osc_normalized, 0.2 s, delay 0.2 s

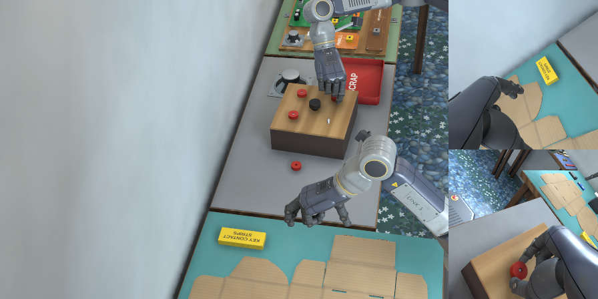R 491 -155 97, 0 0 -100, -36 93 0, 13, tips 16 28 124, 15 66 125, 7 45 63, -10 43 56, -22 42 51. L 501 358 163, 0 0 -100, -100 0 0, 96, tips 15 12 123, 23 -106 124, 6 -106 125, -10 -40 66, -21 -39 60. Base. Camera 424 1342 1288, 19 -71 -67, -98 -17 -10

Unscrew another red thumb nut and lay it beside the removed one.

[-0.003, 0.001, 0.003, -0.005, 0.002, -0.608, 0.62, -0.002, -0.007, 0.000, 0.000, 0.000, 0.000, 0.000, 0.000, 0.000, 0.000, 0.000, 0.000, 0.000, 0.000, 0.000, 0.000, 0.000, 0.000, 0.000, 0.000, 0.000, -1.00, 0.000, 0.000, 0.000, 0.000, 0.000, 0.000, 0.000, 0.000, 0.000, 0.000, 0.000, 0.000, 0.000, 0.000, 0.000, 0.000, 0.000, 0.000]
